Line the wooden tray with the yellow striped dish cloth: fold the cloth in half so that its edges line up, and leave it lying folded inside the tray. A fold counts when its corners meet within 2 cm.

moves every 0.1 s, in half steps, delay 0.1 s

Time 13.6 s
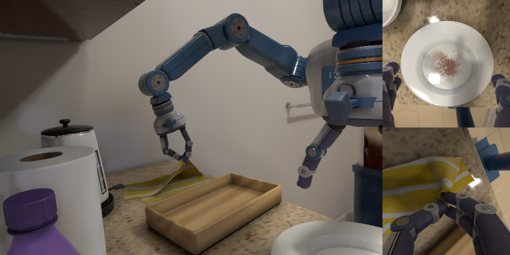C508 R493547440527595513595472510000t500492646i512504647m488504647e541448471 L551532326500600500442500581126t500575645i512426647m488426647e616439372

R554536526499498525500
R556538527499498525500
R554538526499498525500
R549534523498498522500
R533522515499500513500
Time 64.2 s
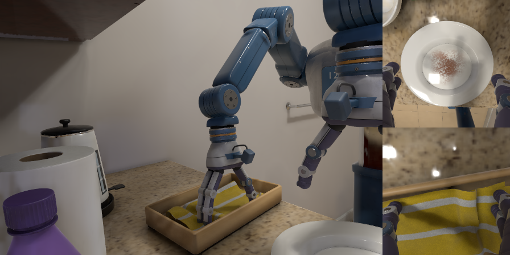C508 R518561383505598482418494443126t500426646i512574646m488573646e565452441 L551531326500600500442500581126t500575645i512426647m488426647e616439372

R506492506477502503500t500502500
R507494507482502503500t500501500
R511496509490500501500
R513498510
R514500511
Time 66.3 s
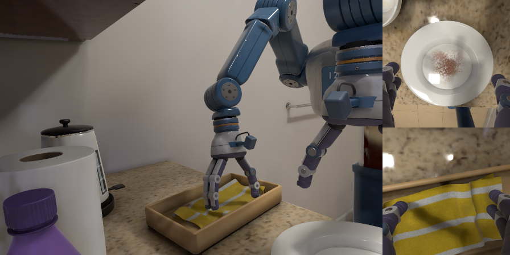C508 R521557387506598479419493442114t500435646i512567647m488566646e568446443 L551531326500600500442500581126t500575645i512426647m488426647e616439372

R502500489516494496500t500499500i500498500
R505498489516494496500t500501501i500499501m500498501
R505498489516494496500i500499500m500498500
R505500491515494495500i500497500
R505506496509498496500t500501500i500499500m500499500
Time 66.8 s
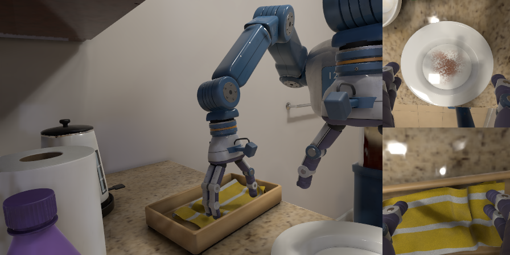C508 R520558384510599495422505438110t500435646i512563647m488562647e565454440 L551531326500600500442500581126t500575645i512426647m488426647e616439372

R506512501t500502500i500499500
R508510502500498500500t500500499i500501500m500502500
R508508502t500500499
R504502498500500500500
R499500497500504500500
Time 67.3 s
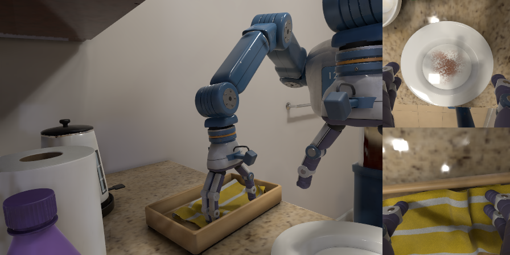C508 R519560384511599497422507438110t500436646i512563647m488563647e563458439 L551531326500600500442500581126t500575645i512426647m488426647e616439372

R498502499503504499500
R499504502503504499500
R501506503503504499500
R503508507505504499500
R506510509507502497500
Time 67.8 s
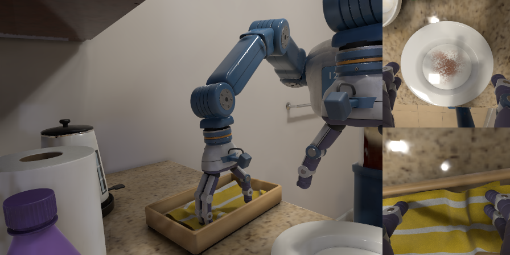C508 R516561381509600499419507442110t500436645i512563647m488563647e561463439 L551531326500600500442500581126t500575645i512426647m488426647e616439372

R508512514507504497500
R508514517508504495500
R512518519508504495500
R515518521509504496500
R518518525
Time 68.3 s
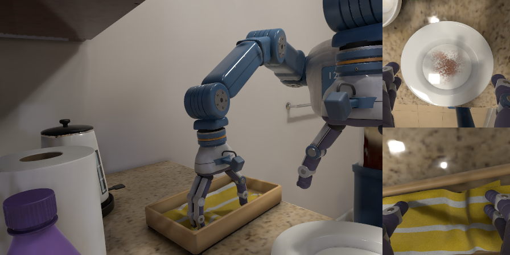C508 R512561379508600501417507445110t500436645i512563647m488563647e559469439 L551531326500600500442500581126t500575645i512426647m488426647e616439372

R523518528509502494500
hold
R529520534
hold
hold
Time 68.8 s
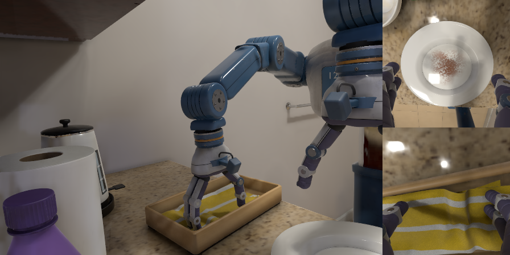C508 R511561378508600501416508446110t500436645i512563647m488563647e558472439 L551531326500600500442500581126t500575645i512426647m488426647e616439372

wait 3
Ri500501499
R530520535506500494500
R531522530503504499500m500500499
R529522525501506503500t500498500i500502500m500502499
R529520522500506504500
R526516523499502506500t500496500i500503500m500504500
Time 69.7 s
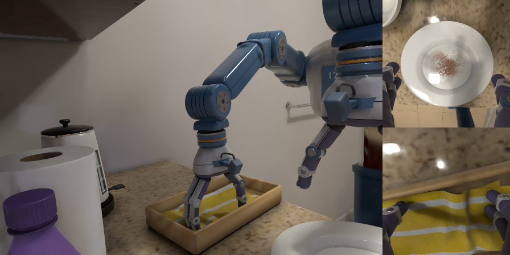C508 R511562377503600498414502449113t500435645i512565646m488564646e560468438 L551531326500600500442500581126t500575645i512426647m488426647e616439372

Ri500503500
R521510522501498498500t500495500i500504500m500504500
R520508521502496497500
Rt500494500i500504501m500504501
R517506515501496498500
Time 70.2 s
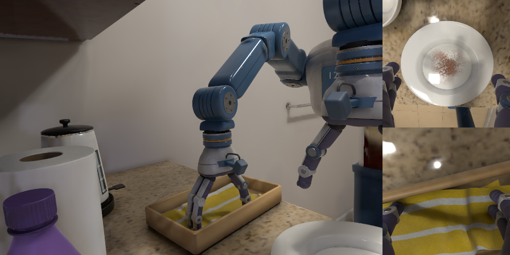C508 R513562379502600497415500448124t500429645i512570646m488570646e562464438 L551531326500600500442500581126t500575645i512426647m488426647e616439372

Rt500496500m500502501
Ri500502500m500501500
R515506514501498498500
Rt500501500i500501500
Rt500503501i500499500m500499500
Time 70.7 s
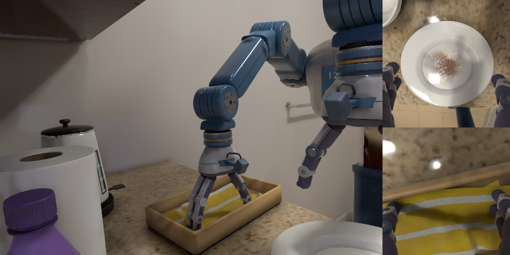C508 R513562379501600497415499447126t500425645i512573647m488572647e562463438 L551531326500600500442500581126t500575645i512426647m488426647e616439372

Rt500503501
hold
Rt500503501i500498501
Rm500499501
R513498513
R513486513t500501500i500501500m500501500
R513462510t500510499i500490499m500489499
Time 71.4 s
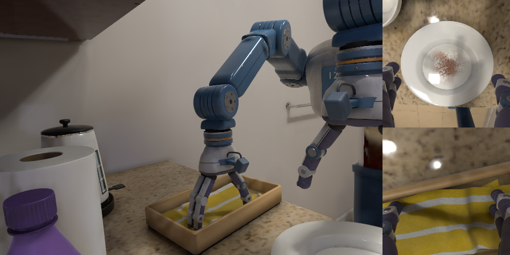C508 R513561379501600497415499447126t500428646i512571648m488571647e562462438 L551531326500600500442500581126t500575645i512426647m488426647e616439372

R512436507t500510499m500490499
R514438511502522497500t500510499i500491499m500490499
R514462516502564489500t500507499
R512486514504592486500t500505500i500496500m500495500
R509500512505600489500t500499500i500495500
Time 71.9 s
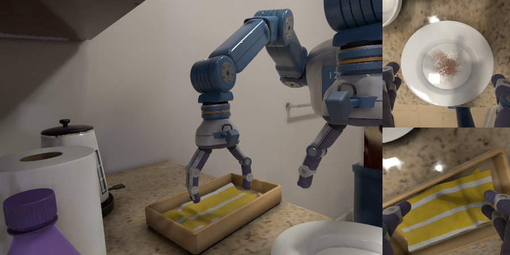C508 R513547378504600495401503484100t500442645i512560647m488559647e563455440 L551531326500600500442500581126t500575645i512426647m488426647e616439372

R509508512506604490500t500499500i500496500
R512510512508602491500i500500499m500499500
R513510513509602494500t500501500i500499500m500498500
R514512516509602494500t500502500m500499500
R516514517510604492500m500501500
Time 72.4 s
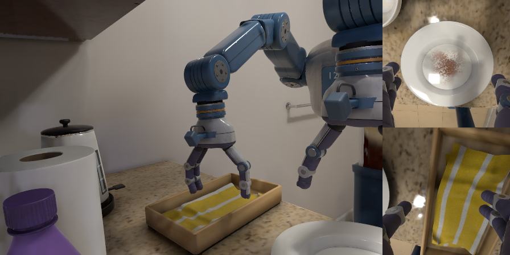C508 R511547377505600495430507572098t500441645i512557646m488555647e562457440 L551531326500600500442500581126t500575645i512426647m488426647e616439372

R516516517510604492500m500501500
R515518518512602491500
R516520519514604492500
R520524524517602492500
R524528526518602490500
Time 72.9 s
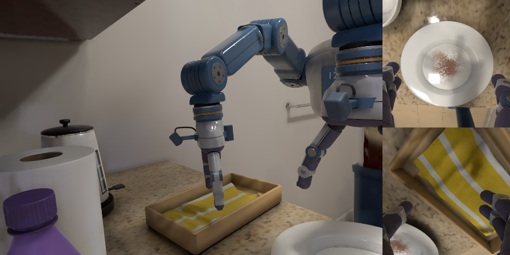C508 R510549376506600497519502598097t500442645i512556647m488556647e560462440 L551531326500600500442500581126t500575645i512426647m488426647e616439372

R523524528515580491500
R525522532511540493500
hold
hold
hold
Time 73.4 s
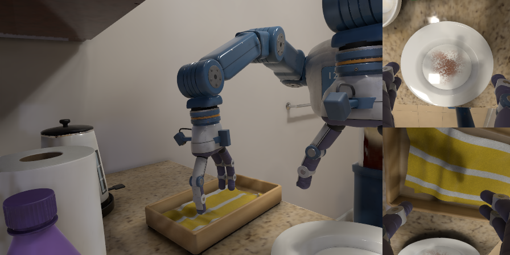C508 R509550376507600499553497585097t500442645i512556647m488556647e559466440 L551531326500600500442500581126t500575645i512426647m488426647e616439372

hold
hold
R528520531
hold
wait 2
R528552536508496498500t500496500i500505500m500505500
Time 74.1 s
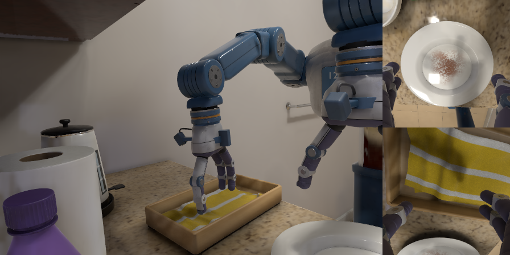C508 R509550376507600499553497585097t500442645i512556647m488556647e559467439 L551531326500600500442500581126t500575645i512426647m488426647e616439372

R530580539511492502500
R531576538t500496500
R527552533
R525536532
R527528533
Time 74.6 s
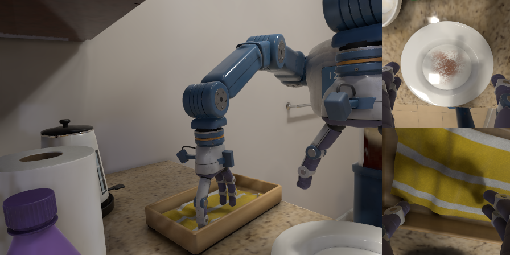C508 R510561377504600501550496586105t500438645i512561647m488561647e558473438 L551531326500600500442500581126t500575645i512426647m488426647e616439372

R530520532506498494500
hold
R530520535
hold
hold
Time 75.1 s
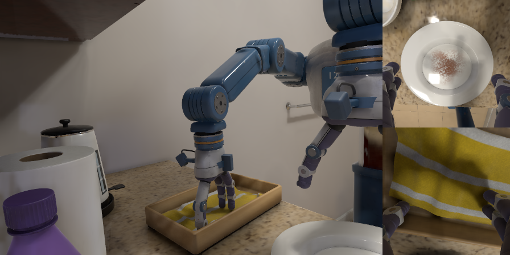C508 R509562376504600501550497587106t500438645i512561647m488561647e558474438 L551531326500600500442500581126t500575645i512426647m488426647e616439372

hold
R533520539508500495500t500498500i500502500m500502500
R533522539507502497500t500496500i500504500m500504500
Rt500496500
R532520536t500495500i500504500m500504500
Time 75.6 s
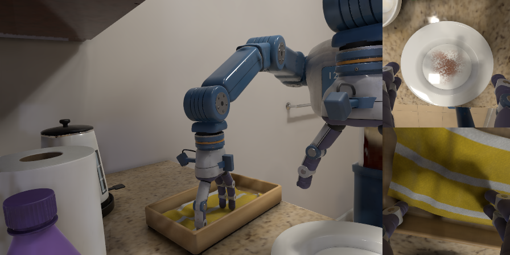C508 R509562377503600500551498586112t500434645i512564647m488564647e559472438 L551531326500600500442500581126t500575645i512426647m488426647e616439372

R532520536506500494500t500496500
Rt500497500
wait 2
R529520534
Rt500501500
Ri500501500m500501500
R528520531505500496500
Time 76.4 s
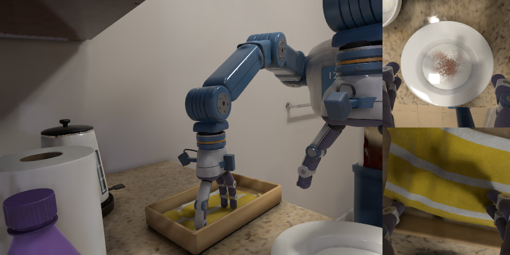C508 R510562377503600500551499586119t500430645i512566647m488567647e559470438 L551531326500600500442500581126t500575645i512426647m488426647e616439372

Rt500499500i500502500m500502500
R528520531505502496500i500502500
R526518530t500497500i500504500m500503500
hold
Ri500503500
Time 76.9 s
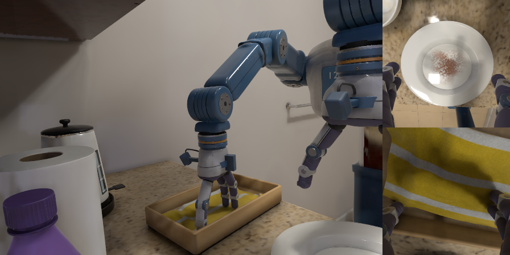C508 R511562378502600500552499586124t500428645i512570647m488569647e560469438 L551531326500600500442500581126t500575645i512426647m488426647e616439372

Rm500502500
Rt500500501
Rt500501501
hold
R524518526
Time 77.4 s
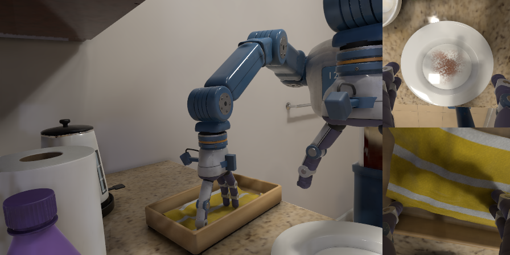C508 R510562378502600499552499586126t500428646i512572647m488571647e560468438 L551531326500600500442500581126t500575645i512426647m488426647e616439372

R524518526505500496500m500501500
Rt500499500
R526516527t500498500i500501500
Rm500501500
R524514526t500498500m500501500
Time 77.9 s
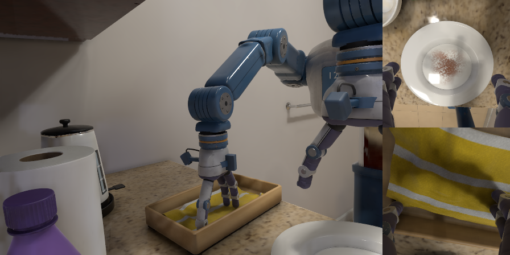C508 R511562378502600500552500585126t500427646i512572647m488572647e560467438 L551531326500600500442500581126t500575645i512426647m488426647e616439372

R522506525502500497500i500501500m500501500
R521498522i500501500m500501500
R520490521
R518490520t500502500i500499500m500499500
R518498520505498496500t500503501i500497501m500498501
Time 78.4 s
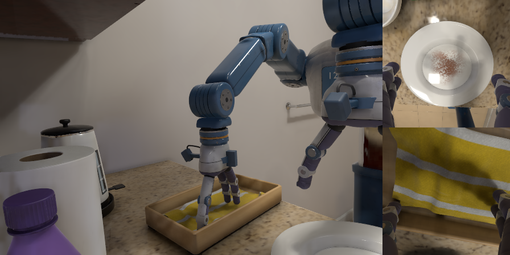C508 R511559379501600499552500585126t500425646i512574646m488574647e561464439 L551531326500600500442500581126t500575645i512426647m488426647e616439372

R516508519505496496500t500505500i500495500m500495500
Ri500495500m500495500
R516512519502496497500t500503499
R518512520502494497500t500503500i500496500m500496500
R518510520t500503500i500496500m500496500
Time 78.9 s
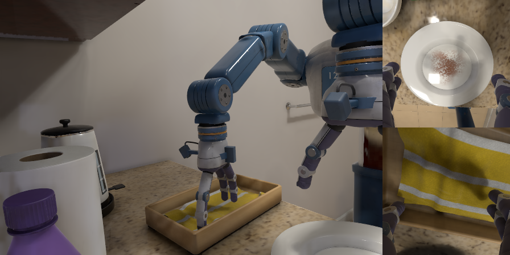C508 R510558378501600499550501587119t500431646i512567647m488568647e561464439 L551531326500600500442500581126t500575645i512426647m488426647e616439372

R517512522505496496500t500503500i500496500m500496500
R517514522505496496500t500503500i500496500m500496500
Rt500503500m500497500
Rt500503500
Rt500499500m500500499
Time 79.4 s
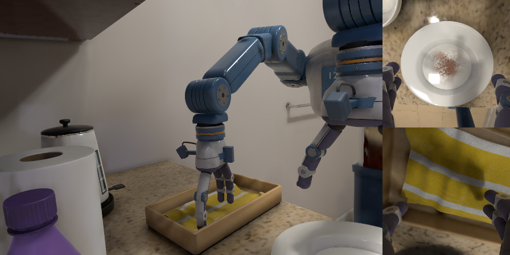C508 R509558378501600498547501588107t500437646i512561647m488561647e560466439 L551531326500600500442500581126t500575645i512426647m488426647e616439372

Rt500501500i500499500m500499500
Rt500500499i500500499m500501500
Rt500502500i500499500m500499500
R526522527506498494500
R530532528509498494500t500499500i500501500m500501500
R529534529i500503500m500503500
R527532528t500498500
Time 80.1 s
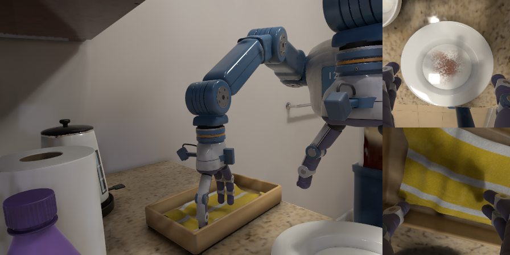C508 R510560378502600500547499589106t500437646i512561647m488561647e560468438 L551531326500600500442500581126t500575645i512426647m488426647e616439372

R526526527t500498500i500503500m500502500
R526522527505502496500t500497500i500503500m500503500
R524520529505502496500m500502500
Rt500496500i500503500m500503500
Ri500503500
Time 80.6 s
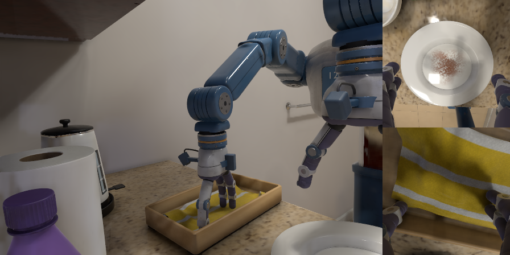C508 R510562378501600500547500588114t500434646i512565647m488565647e560469438 L551531326500600500442500581126t500575645i512426647m488426647e616439372

R524518526503502495500t500496500i500505500m500504500
Rt500497499
Rt500496499i500505499m500505499
R523518524505502496500i500505499
R521516522t500497499
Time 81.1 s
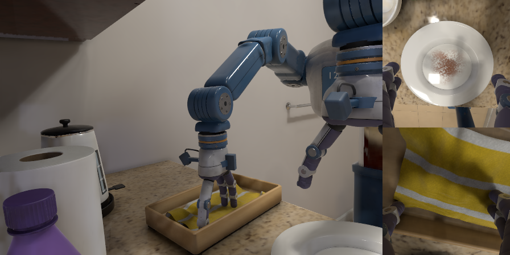C508 R511562379502600500548499588123t500429645i512569647m488570647e560468438 L551531326500600500442500581126t500575645i512426647m488426647e616439372

Rt500498500
hold
hold
Ri500499500m500499500
Ri500501500m500500501
R522510525i500500501
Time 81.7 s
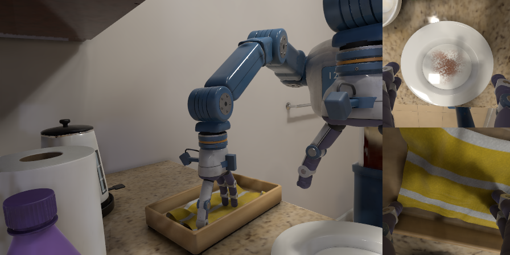C508 R510562378502600500549499587126t500427645i512572646m488572646e560468438 L551531326500600500442500581126t500575645i512426647m488426647e616439372

R522500525t500498500i500503500m500502501
R521474522502500497500i500502500
R521442522i500501500
R517420534502500497500
R514418551502500497500
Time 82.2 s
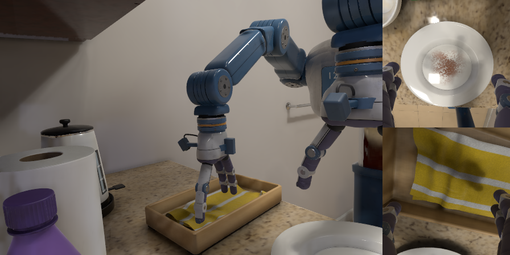C508 R510549379501600498549501587126t500425645i512574646m488574647e563458440 L551531326500600500442500581126t500575645i512426647m488426647e616439372

R499426567501498498500
R485440578
R473452587
R463462588
R458464584503500499500
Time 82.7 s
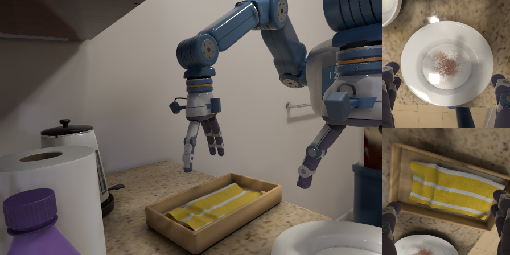C508 R503533398502600498549501587126t500425645i512574646m488574647e562440451 L551531326500600500442500581126t500575645i512426647m488426647e616440372

R456464583
R453464584
R454466582
R470476557
hold
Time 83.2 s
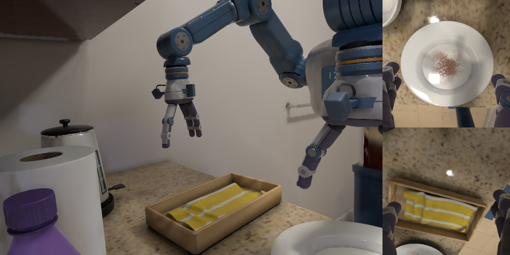C508 R491525418502600498549500587126t500425645i512574646m488574647e555433466 L551531326500600500442500581126t500575645i512426647m488426647e616439372

R502496504
hold
hold
hold
hold
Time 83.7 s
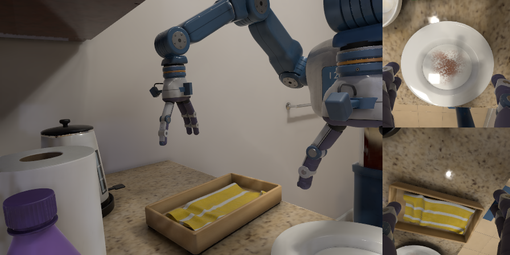C508 R491525418502600499549500587126t500425645i512574646m488574647e555433466 L551531326500600500442500581126t500575645i512426647m488426647e616439372

R502498504
hold
hold
hold
hold
R522510469t500502501i500499501
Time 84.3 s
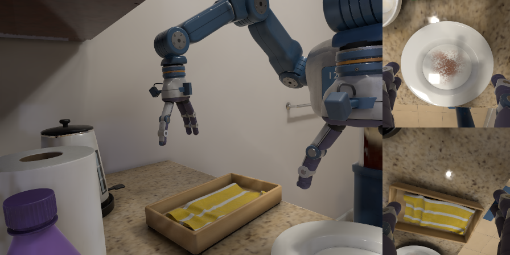C508 R490525418502600499549500587126t500425645i512574646m488574647e555434466 L551531326500600500442500581126t500575645i512426647m488426647e616439372

R537522431499498502500t500504502i500498501m500498501
R545528415499496502500t500505500i500495500m500496500
R545528415498496499500t500504500i500490500m500490500
R546532420498496499500t500503499i500495499
R549540427499496497500t500503499i500497499m500497499
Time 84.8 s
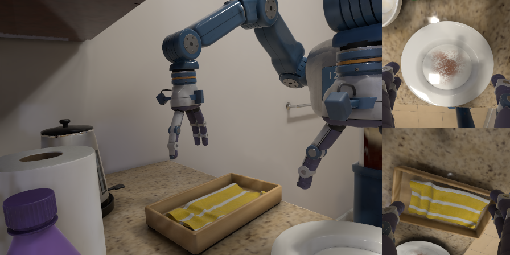C508 R499531399501600500547500588118t500431646i512566647m488566648e560443451 L551532325500600500442500581126t500575645i512426647m488426647e616439372

R550548434i500496499m500497499
R552558438499498497500t500503500
R548572452t500504500m500497500
R541582471501498498500t500502500i500499500m500499500
R531582491t500502501i500498501m500498501
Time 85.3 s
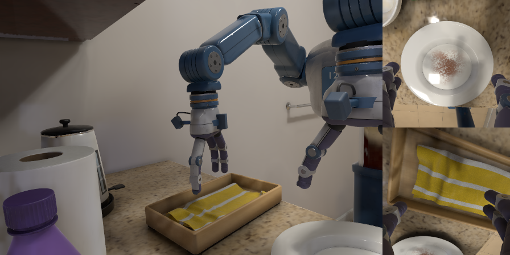C508 R509547382502600500545499589108t500436645i512561646m488562647e562458440 L551531326500600500442500581126t500575645i512426647m488426647e616439372

R525574506t500502500i500500501m500499500
R521548515i500498500m500498500
Rt500501500i500498500
R517506518i500500499m500501500
Ri500502500
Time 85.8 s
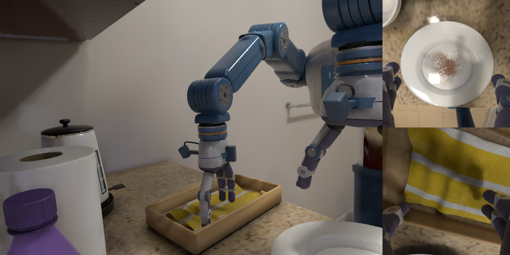C508 R511558379502600499545500589104t500438646i512559647m488559647e561464439 L551531326500600500442500581126t500575645i512426647m488426647e616439372

Ri500502500
R520512521i500502500m500501500
R521524522505500496500
R523534524t500499500m500501500
R522534525506500494500
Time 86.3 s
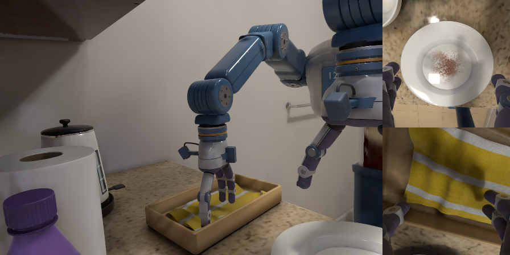C508 R511560379502600499545500589107t500437646i512562647m488561647e560466438 L551531326500600500442500581126t500575645i512426647m488426647e616439372

R522526525i500501500m500502500
R521522522504500498500
R523520524t500498500i500502500m500502500
R523518524505502496500i500502500
Rt500497500i500503501m500503500
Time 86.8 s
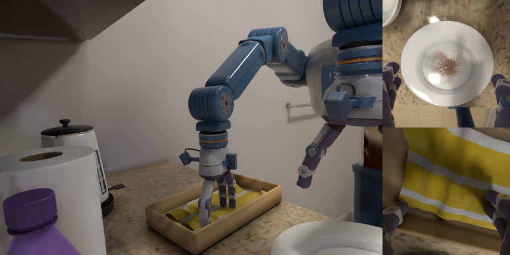C508 R511562379502600500546499589112t500435646i512564646m488564647e560467438 L551531326500600500442500581126t500575645i512426647m488426647e616439372

R520518521503502495500t500497500
R520518524505504496500t500496500i500504500m500504500
R520518524
R520518521503502495500t500496499i500505499m500503499
R520520524t500496499i500505499m500501500
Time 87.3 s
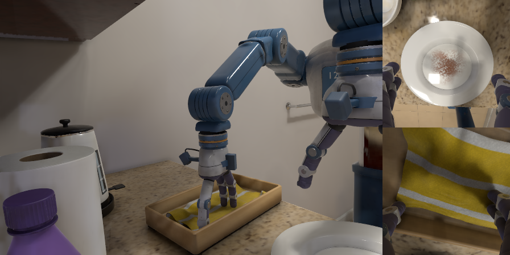C508 R510562378502600500548499588120t500431646i512567647m488569647e560468438 L551531326500600500442500581126t500575645i512426647m488426647e616439372

R520518524505504496500t500495499i500506499m500502500
Ri500506499m500502500
R521518522503502495500
hold
Rt500499500i500501500
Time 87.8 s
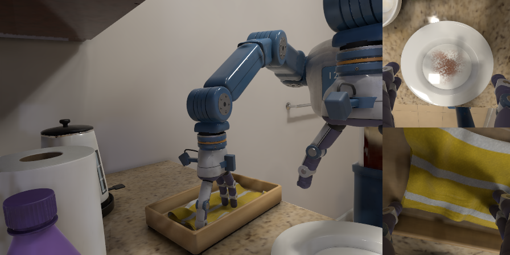C508 R510562378502600500550499587126t500427645i512573646m488571646e559469438 L551531326500600500442500581126t500575645i512426647m488426647e616439372

hold
Rt500499500i500499501
R522516525505500496500t500498500i500500501m500501501
R522510525
R524498526t500498500i500501501m500502501
R521468522i500501500
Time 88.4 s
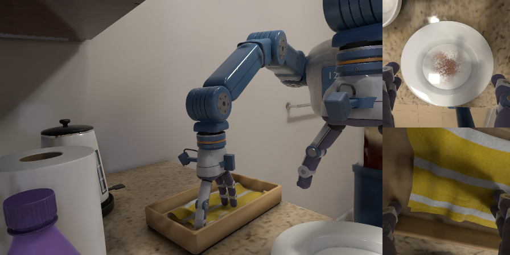C508 R510561378502600500550499587126t500425645i512574647m488573647e560468438 L551532326500600500442500581126t500575645i512426647m488426647e616439372

R520438524502500497500i500499500m500501500
R521422539502500497500i500499500
R515422556502500497500
R501430571501500498500
R490448581
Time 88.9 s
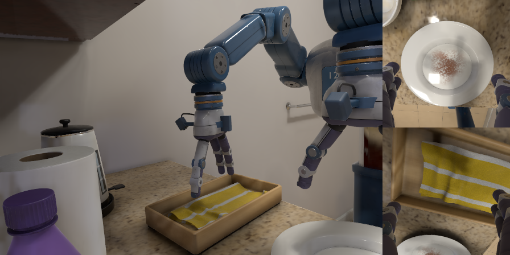C508 R508539385500600497550502586126t500425645i512574647m488574647e564448444 L551531326500600500442500581126t500575645i512426647m488426647e616439372

R480460586
R472464588
R467466588
R464466586
R461466586
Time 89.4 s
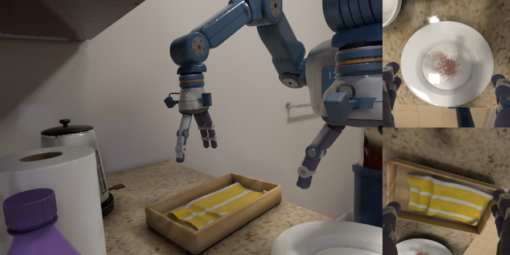C508 R499530407502600498550501587126t500425645i512574647m488574647e560435457 L551531326500600500442500581126t500575645i512426647m488426647e616439372

R463468580
R478480552
hold
hold
R505498499
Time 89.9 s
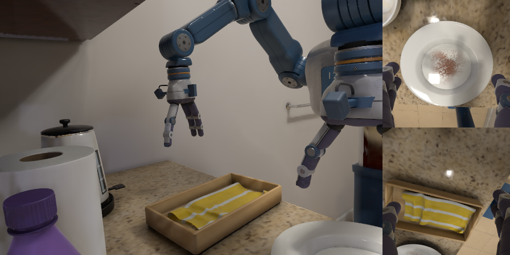C508 R494526418502600498550500587126t500425645i512574647m488574647e557432465 L551531326500600500442500581126t500575645i512426647m488426647e616439372

hold
hold
hold
hold
hold
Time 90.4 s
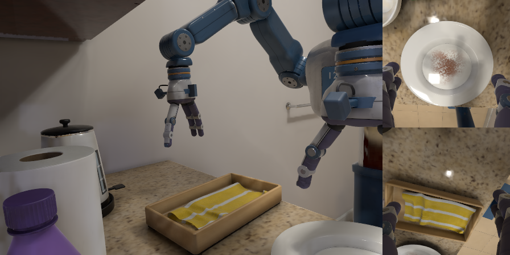C508 R494526418502600499550500587126t500425645i512574647m488574647e557432465 L551531326500600500442500581126t500575645i512426647m488426647e616439372

hold
hold
hold
hold
hold
hold
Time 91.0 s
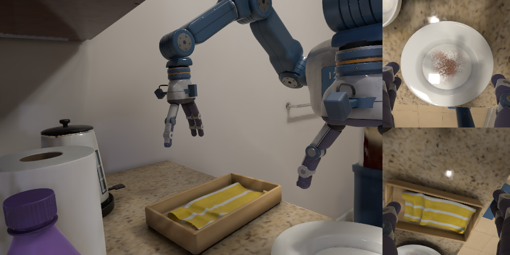C508 R494526418502600499550500587126t500425645i512574647m488574647e557432465 L551531326500600500442500581126t500575645i512426647m488426647e616439372

hold
hold
hold
hold
hold
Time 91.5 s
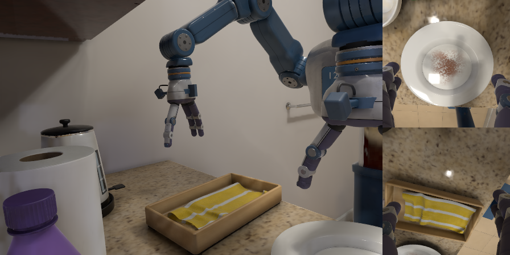C508 R494526418502600499550500587126t500425645i512574647m488574647e557432465 L551531326500600500442500581126t500575645i512426647m488426647e616439372

done
